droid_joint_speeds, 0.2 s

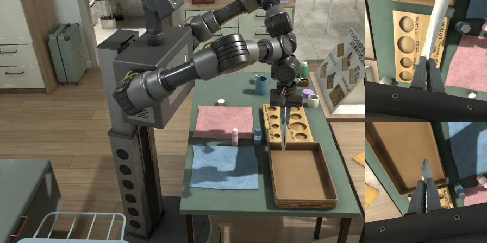R joints 120 -2 -118 83 -64 31 -105, 555 -21 232, 4 1 -100, -98 -18 -4, 4. L joints 122 24 -116 107 -70 22 91, 517 192 233, 4 0 -100, -98 -18 -4, 4. Torso joints 726. Base. Camera 704 -1278 1081, -34 76 -56, 93 37 -6

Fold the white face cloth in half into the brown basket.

[-0.08, 0.09, -0.35, -0.48, 0.13, 0.14, -0.69, 0.98, -0.14, -0.47, -0.04, -0.66, 0.02, 0.04, 0.00, 1.00, 0.000, 0.000, 0.000, 0.00]
